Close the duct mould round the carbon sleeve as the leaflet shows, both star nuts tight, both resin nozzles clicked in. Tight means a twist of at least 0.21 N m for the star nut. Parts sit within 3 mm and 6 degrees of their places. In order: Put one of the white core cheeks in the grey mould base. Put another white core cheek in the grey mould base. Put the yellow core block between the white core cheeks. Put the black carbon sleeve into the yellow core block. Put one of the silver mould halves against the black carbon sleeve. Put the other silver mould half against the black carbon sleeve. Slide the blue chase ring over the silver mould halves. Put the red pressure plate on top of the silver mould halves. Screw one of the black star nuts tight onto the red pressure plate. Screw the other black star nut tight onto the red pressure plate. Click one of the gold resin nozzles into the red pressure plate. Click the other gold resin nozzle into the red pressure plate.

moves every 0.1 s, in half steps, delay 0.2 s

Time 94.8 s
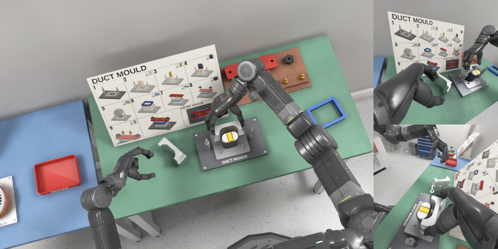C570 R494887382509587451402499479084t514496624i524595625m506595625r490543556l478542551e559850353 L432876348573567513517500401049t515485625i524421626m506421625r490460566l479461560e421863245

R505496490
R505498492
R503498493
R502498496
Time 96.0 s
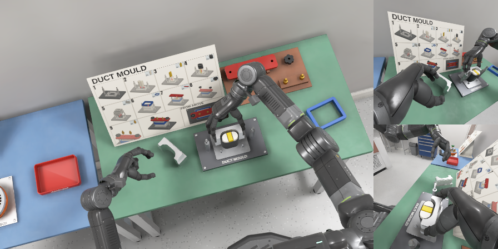C570 R494890380510587451402499479084t515496624i524595625m506595625r490543556l478542551e560852352 L432876348573567513517500401049t515485625i524421626m506421625r490460566l479461560e421863245

hold
hold
R503500498t503530501i499483501m500485499 L508498505496496505500t500502500i500497500m500497500
Rt501510501i500494501m500495500 L514502510493488514500t500508500i500492500m500492500
R503498498t500499500i500501500m500501500 L522504519487480525500t500514500i500487500m500487500
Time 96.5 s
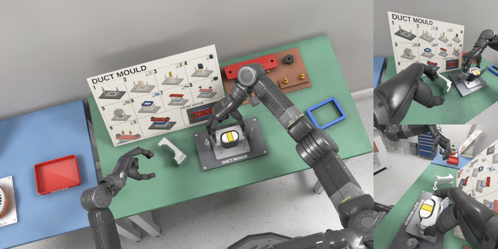C570 R494891380510587451402499478084t515496624i524595625m506595625r490543556l478542551e560853351 L432876348573567513517500401049t515485625i524421626m506421625r490460566l479461560e421863245

R503498498500500500500t500499500i500501500m500501500 L527508523485474531500t500517500i500484500m500483500
Rt500498500i500502500m500502500 L532508531481470536500t500518499i500484500m500482500
R503494501t500499500i500502500m500502500 L535510535480468539500t500514498m500486500
R499478510t501495499i500506500m500506500r500499501l500499501 L537510538480466542500i500493499
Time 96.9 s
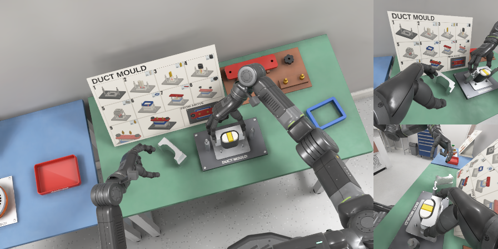C570 R494891380509587451402499479089t514494624i524597625m506597625r490543556l478542551e560853351 L434878352561578515528496404075t515498625i524408626m506409626r490460566l479461560e420861246

R500456519500504500500t501495499i500504500m500507500r500497503l501498503 L534510538479466545500i500496499
R514428522496516501500t500496500i500504500r500498506l501498505 L534510538478466543500
R540416517490530499500t500499500i500502500r500499504 L533510536480466542500
R586438508485542503500r500500503 L530510531482470535500
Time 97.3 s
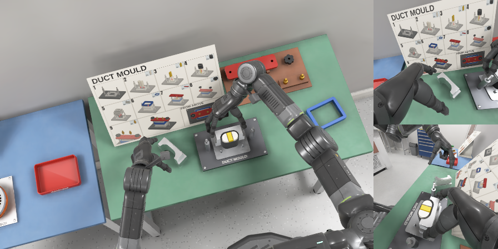C570 R494888382509587451402499479096t515490623i524603625m506603625r490541557l478541552e559850353 L440881359534593513551493414096t515511623i524396625m506395626r490460566l479461560e422859257

R628472498483546504500r500500502l500500502 L525506524486476530500
R653496494482550505500r500500502e658568457 L518506517488482522500
R657498491482550505500r500500502l500500502 L513502513492488517500
R654500491482550505500r500500502l500500502 L505502508495492510500
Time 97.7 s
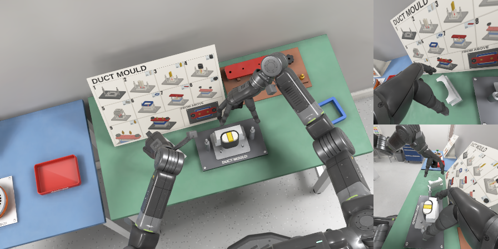C570 R508876384495582443400497504096t515489623i524603625m506605625r490540562l479539556e576858351 L444883365509599506568498427096t515512623i524396625m506395626r490460566l479461560e430857272

R651500490482548505500r500500502 L502500503497496507500
R647500491481546503500r500500502 L500502500498498504500
R639500491482544502500l500500501 L499500498
R614498493485536503500
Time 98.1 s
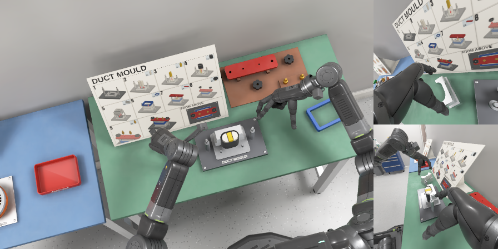C570 R537876383472575440408496538096t515489623i524603625m506605625r490540564l478539559e606866339 L446884367500600502573501431096t515512623i524396625m506395626r490460566l479461560e434856278

R586498492489528502500
R552498495494516502500
R528498496497510499500
R513498498
